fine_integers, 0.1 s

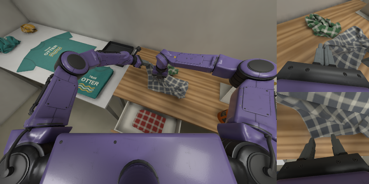R 514 -141 956, 0 0 -100, -24 -97 0, 47. L 665 -70 976, 30 -80 -52, -94 -35 -1, 5. Base. Head 0 62. Camera 115 0 1523, 47 0 -88, 0 -100 0
51382,-14063,95646,31157,-3808,-24,4708,66516,-6978,97574,19206,-13428,10788,538,0,0,0,13,10828

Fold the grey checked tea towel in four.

51099,-13470,94929,31170,-3698,-26,4835,66517,-6987,97581,19210,-13425,10791,0,14,1,-1,12,10825
